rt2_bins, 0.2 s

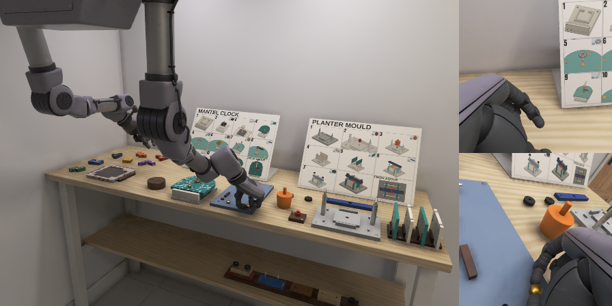R 385 -311 8, 10 12 -99, 59 -80 -4, 5, tips 15 29 108, 22 55 109, 5 44 68, -11 40 60, -27 38 54. L 531 207 135, 5 -51 -86, -97 -24 8, 15, tips 15 -25 125, 22 -67 125, 5 -43 74, -11 -40 66, -27 -37 59. Base. Camera -583 -650 511, 88 38 -28, 40 -92 2

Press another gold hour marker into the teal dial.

0 128 128 128 128 128 128 225 128 125 128 128 132 128 128 128 129 128 128 129 128 128 129 128 128 128 128 128 128 217 128 128 128 128 128 128 128 128 128 128 128 128 128 128 128 128 128 128
